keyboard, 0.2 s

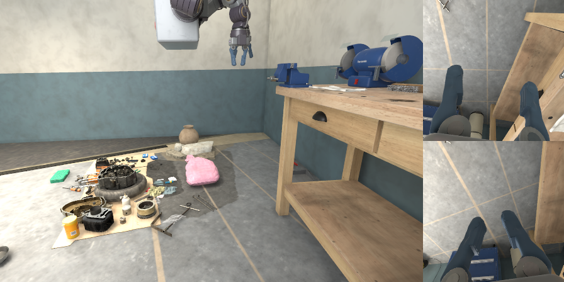R 112 -36 960, 0 100 -1, 98 0 21, 20. L 161 -75 1199, 0 100 0, 100 0 9, 72. Base. Camera 969, -1 30 95, 100 2 0

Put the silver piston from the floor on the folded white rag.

B -62 14 0.1
